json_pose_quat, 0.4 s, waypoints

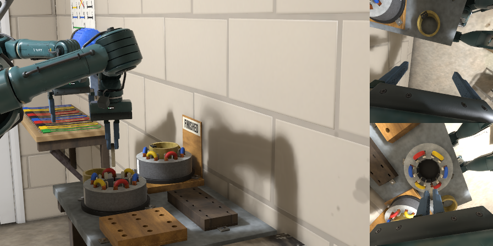R 398 -1 1009, 0 0 -100, -97 26 0, 9. L 348 268 1047, 2 1 -100, -100 0 -2, 110. Base. Camera -1 -1438 1367, 39 90 -20, 92 -40 -2
{"right": {"position": [0.398, -0.001, 1.009], "rotation": [0.002, -0.609, 0.793, 0.000], "gripper": 0.009}, "left": {"position": [0.348, 0.268, 1.047], "rotation": [0.009, -0.707, 0.707, -0.003], "gripper": 0.110}, "base": [0.000, 0.000, 0.000]}

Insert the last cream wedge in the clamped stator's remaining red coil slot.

{"right": {"position": [0.400, -0.002, 0.985], "rotation": [-0.005, -0.612, 0.790, -0.010], "gripper": 0.000}, "left": {"position": [0.348, 0.269, 1.047]}}
